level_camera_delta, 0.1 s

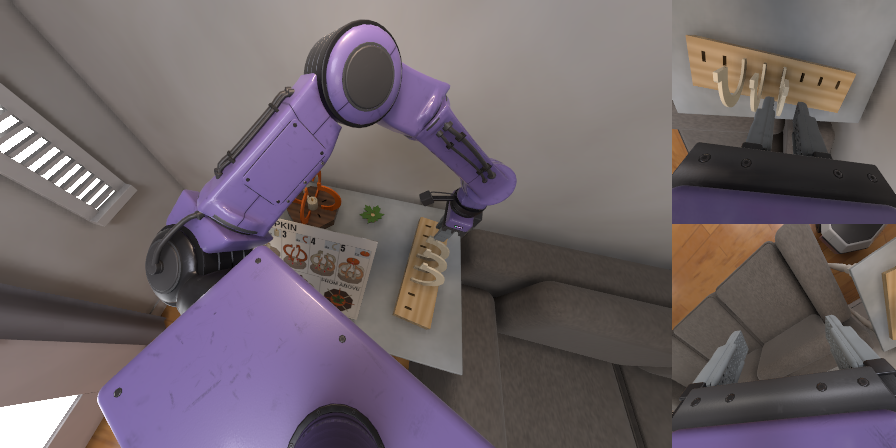R 564 241 -263, 0 100 0, -77 0 64, 94. L 289 542 288, -1 100 0, 37 0 93, 25. Base. Head 40 60. Camera 761, 0 87 50, 100 0 0

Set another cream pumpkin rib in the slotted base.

R499500500 L504511497500503499500 B500500500
